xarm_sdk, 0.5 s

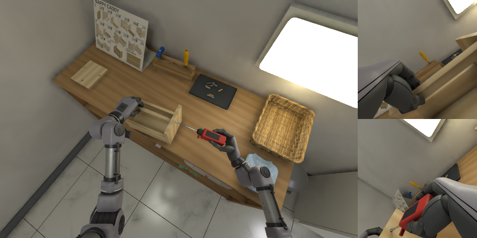R 435 -159 928, 38 92 8, 93 -38 -1, 35, tips 14 20 124, 23 70 126, 5 71 125, -13 71 121, -32 65 109. L 580 190 934, 42 -21 -88, -79 39 -47, 8, tips 15 -35 124, 21 -58 125, 5 -58 125, -12 -58 121, -30 -57 109. Base. Head 0 66. Camera 219 0 1608, 41 0 -91, 0 -100 0
right.set_servo_cartesian([435.5, -159.3, 927.5, -5.2, -85.4, -107.1])
right.set_gripper_position(312)
right.move_thumb(14.4, 20.3, 124.4)
right.move_index(22.6, 70.4, 125.6)
right.move_middle(5.0, 70.8, 125.5)
right.move_ring(-12.9, 70.7, 121.3)
right.move_little(-31.7, 64.6, 109.4)
left.set_servo_cartesian([580.1, 189.6, 934.0, -151.8, -0.2, -116.6])
left.set_gripper_position(74)
left.move_thumb(14.8, -34.9, 124.3)
left.move_index(21.4, -58.2, 125.2)
left.move_middle(5.0, -58.4, 125.0)
left.move_ring(-11.7, -57.7, 121.5)
left.move_little(-30.3, -57.4, 108.7)
base.move(0.0, 0.0, 0.0)
head.move(0.0, 65.9)

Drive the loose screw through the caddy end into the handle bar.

right.set_servo_cartesian([436.8, -152.1, 936.5, 0.4, -87.3, -113.2])
right.set_gripper_position(180)
right.move_thumb(21.6, 68.4, 102.5)
right.move_index(20.6, 43.4, 116.4)
right.move_middle(5.0, 54.9, 120.0)
right.move_ring(-12.8, 63.0, 119.3)
right.move_little(-32.1, 64.5, 109.4)
left.set_servo_cartesian([579.5, 187.7, 934.0, -151.8, -0.5, -116.7])
left.set_gripper_position(0)
left.move_thumb(22.2, -77.9, 99.4)
left.move_index(18.5, -27.1, 107.5)
left.move_middle(5.0, -48.8, 120.7)
left.move_ring(-11.7, -53.7, 120.3)
left.move_little(-33.2, -56.2, 108.8)
base.move(0.1, 0.1, 0.0)
